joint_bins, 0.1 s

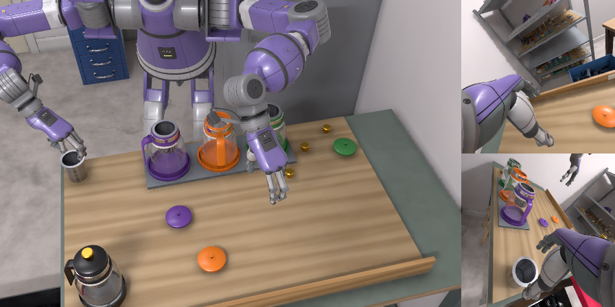R joints 102 80 -77 119 105 -56 -34, 426 -234 136, 1 0 -100, 40 92 0, 86, tips 15 -4 124, 24 97 125, 6 97 126, -10 40 66. L joints 146 48 -115 90 72 -77 78, 621 301 251, 0 0 -100, -82 -58 0, 86, tips 15 4 124, 24 -97 125, 6 -97 125, -10 -40 66. Torso joints 398. Base. Camera 1325 257 1125, -67 -3 -74, -4 100 0

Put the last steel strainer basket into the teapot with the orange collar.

127 129 128 129 127 129 128 229 128 128 128 128 128 128 128 128 128 128 128 128 128 128 128 128 128 128 128 227 128 128 128 128 128 128 128 128 128 128 128 128 128 128 128 128
